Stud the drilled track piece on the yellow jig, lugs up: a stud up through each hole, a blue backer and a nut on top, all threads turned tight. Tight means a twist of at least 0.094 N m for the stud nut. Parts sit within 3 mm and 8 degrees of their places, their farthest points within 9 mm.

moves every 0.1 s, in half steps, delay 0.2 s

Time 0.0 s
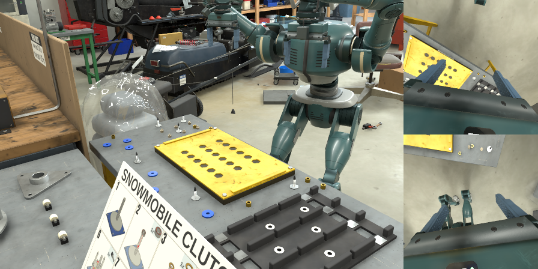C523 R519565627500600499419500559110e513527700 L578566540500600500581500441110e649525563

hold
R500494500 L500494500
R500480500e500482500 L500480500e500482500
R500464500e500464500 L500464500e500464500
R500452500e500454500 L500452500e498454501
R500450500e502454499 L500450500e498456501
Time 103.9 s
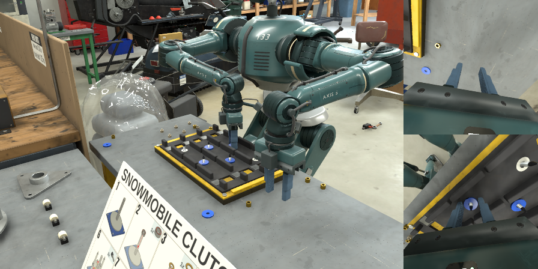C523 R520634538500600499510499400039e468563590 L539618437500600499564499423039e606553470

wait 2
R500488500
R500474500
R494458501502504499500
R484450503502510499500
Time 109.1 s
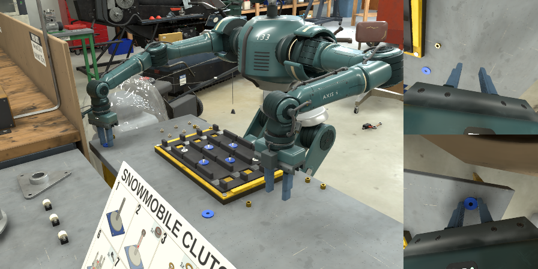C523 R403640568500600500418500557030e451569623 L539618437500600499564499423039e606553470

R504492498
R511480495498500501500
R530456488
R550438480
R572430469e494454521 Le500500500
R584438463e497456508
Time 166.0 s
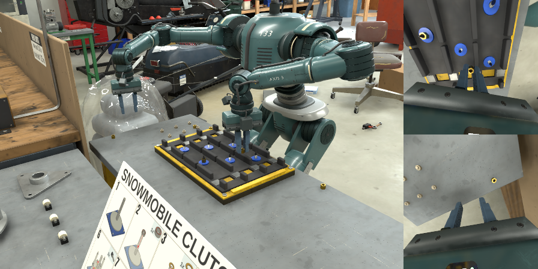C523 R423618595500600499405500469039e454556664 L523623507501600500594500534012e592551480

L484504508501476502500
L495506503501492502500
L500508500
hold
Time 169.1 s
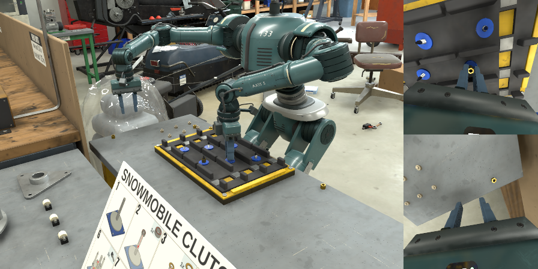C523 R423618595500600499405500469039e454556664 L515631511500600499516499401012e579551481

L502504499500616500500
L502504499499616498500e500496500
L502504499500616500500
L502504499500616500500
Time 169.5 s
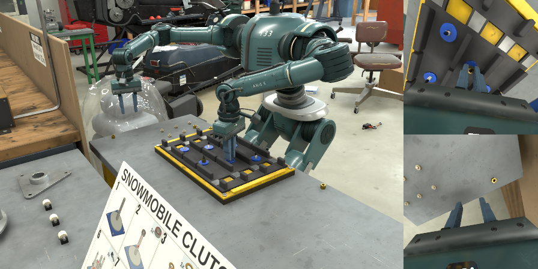C523 R423619595500600499405500469039e454556664 L515631511500600499430499428012e579551481

L502504499500616500500e500500500
L502504499499616498500
L502504499499618498500
L502504499500616500500e500496500
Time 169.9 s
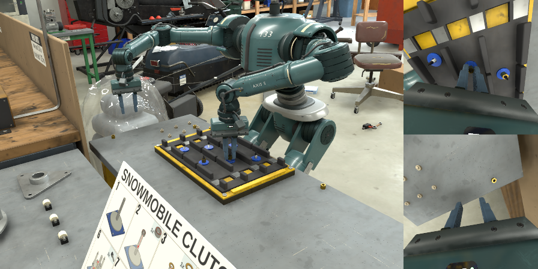C523 R423618595500600499405500469039e454556664 L515631511500600500400500503012e580551481

L502504499500616500500
L500504500500616500500
L500504500500616500500
L502504499500614500500e500498500
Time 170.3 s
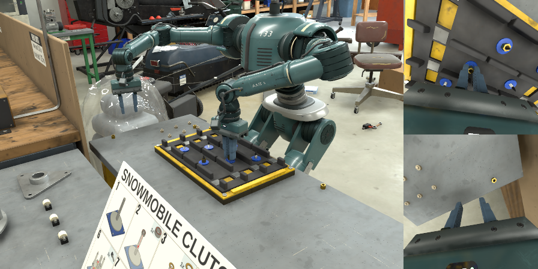C523 R423618595500600499405500469039e454556664 L515631511500600499436501577012e579550481

L502504499500600500500
L502504499500580500510
L500504500502546499507
L500504500500512500500
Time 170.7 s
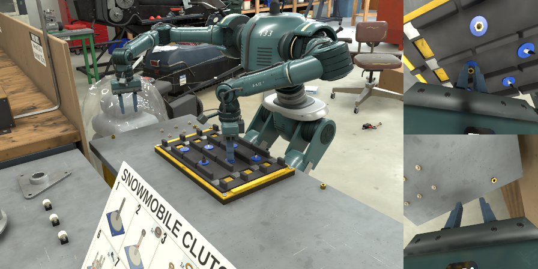C523 R423618595500600499405500469039e454556664 L515631511500600499506501600012e579550481

L499498498500468500500
L500498500500430500500e498498501
L500500500500404500500
L500500500500392500500e496498502
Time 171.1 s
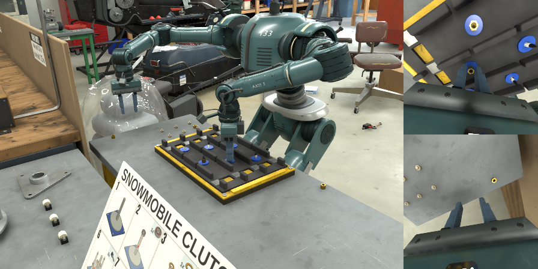C523 R423618595500600499405500469039e454556664 L515631511500600499503501600019e579551481

L500500500500386500500
L500500500498386501500
L500500500498386501500e498500501
L500500500500386500500
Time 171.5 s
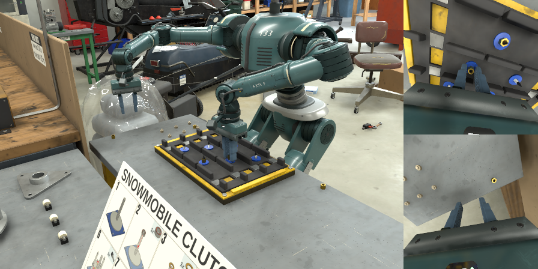C523 R423618595500600499405500469039e454556664 L515631511500600500439500580019e579551481

L500500500500386500500
L500500500500384500500e500498500
L500500500500384500500
L500498500500384500500
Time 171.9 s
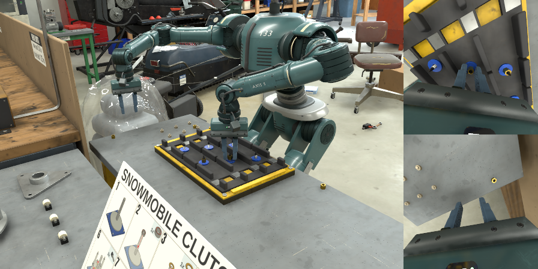C523 R423619595500600499405500469039e454556664 L515631511500600499400500499019e579551481

L500500500500386500500e500498500
L500500500500386500500
L500500500500384500500
L500500500500384500500e500500500
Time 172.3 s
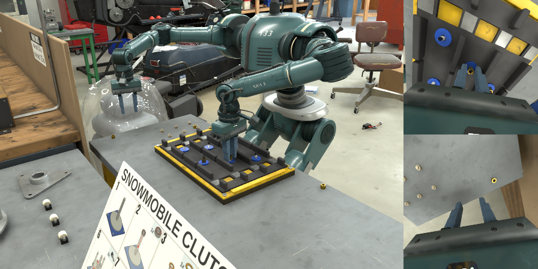C523 R423618595500600499405500469039e454556664 L515631511500600499427499432019e579551481

L500500500500386500500
L500500500500386500500
L500500500500384500500e498502501
L500500500500386500500
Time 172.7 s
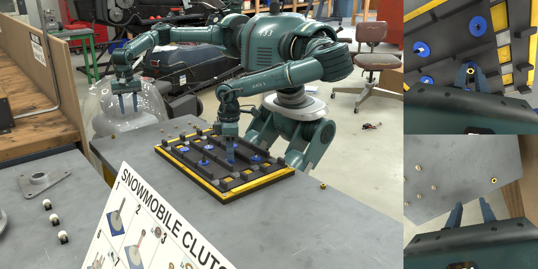C523 R423618595500600499405500469039e454556664 L515631511500600499501499400019e579551481

L500500500500386500500e498498501
L502500499500384500500
L500500500500384500500
L500500500500388500500e498502501
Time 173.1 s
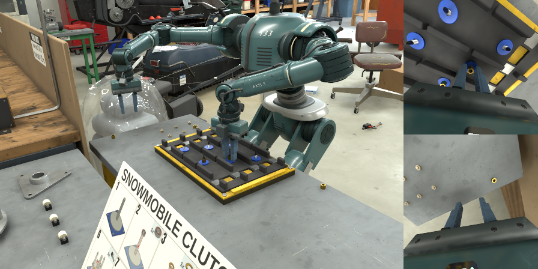C523 R423618595500600499405500469039e454556664 L515631511500600499575499433019e579551481

L500500500500398500500
L500498500500412500487
L500500500500446500500
L500500500500478500500
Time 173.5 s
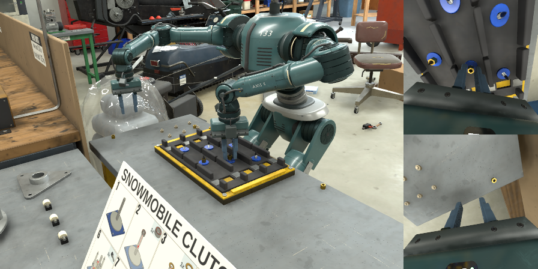C523 R423619595500600499405500469039e454556664 L515631511500600499599500515019e579552481

hold
hold
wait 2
L500500500500536500500e496492502
L500500500500574500500
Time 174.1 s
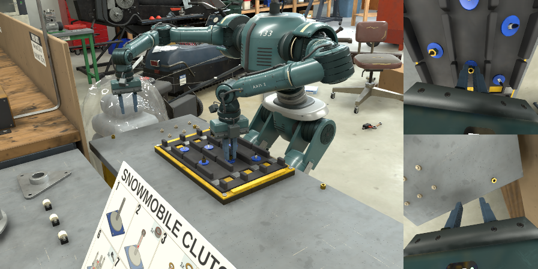C523 R423618595500600499405500469039e454556664 L515631511500600500595500532012e580552480

L500500500500598500500
L500502500500608500500e498498501
L500502500500614500500
L500500500500614500500
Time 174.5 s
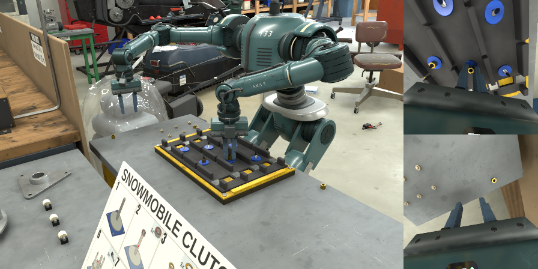C523 R423619595500600499405500469039e454556664 L515631511500600499600500498012e580552481

L500502500500614500500e498496501
L502502499500616500500
L502502499499616498500
L502502499499614498500
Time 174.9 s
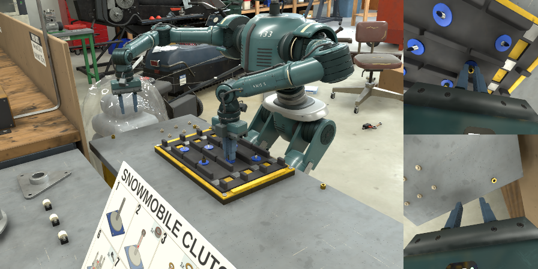C523 R423618595500600499405500469039e454556664 L515631511499600500559500419012e579551481

L502502499499614498500e496498500
L502502499500614500500
L502502499500616500500
L502502499500616500500e496498502
